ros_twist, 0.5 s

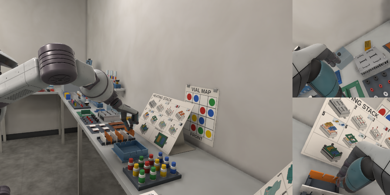R 832 -270 78, 13 -1 -99, 95 -27 13, 0, tips 21 46 153, 26 62 154, 8 54 89. L 716 339 287, 0 0 -100, -100 0 0, 119, tips 22 14 152, 30 -130 154, 6 -130 154. Base. Camera 268 -1270 458, 55 82 -16, 84 -55 5

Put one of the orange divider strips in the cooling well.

right_twist: {linear: {x: -0.067, y: -0.201, z: 0.032}, angular: {x: -0.09, y: 0.00, z: 0.00}}
right_gripper: {position: 0.000}
right_thumb: {thumb_x: -0.001, thumb_y: -0.003, thumb_z: 0.001}
right_index: {index_x: 0.000, index_y: 0.000, index_z: 0.000}
right_middle: {middle_x: 0.002, middle_y: -0.001, middle_z: -0.011}
left_twist: {linear: {x: 0.000, y: 0.000, z: 0.000}, angular: {x: 0.00, y: 0.00, z: 0.00}}
left_gripper: {position: 0.119}
left_thumb: {thumb_x: 0.000, thumb_y: 0.000, thumb_z: 0.000}
left_index: {index_x: 0.000, index_y: 0.000, index_z: 0.000}
left_middle: {middle_x: 0.000, middle_y: 0.000, middle_z: 0.000}
cmd_vel: {linear: {x: 0.000, y: 0.000}, angular: {z: 0.000}}
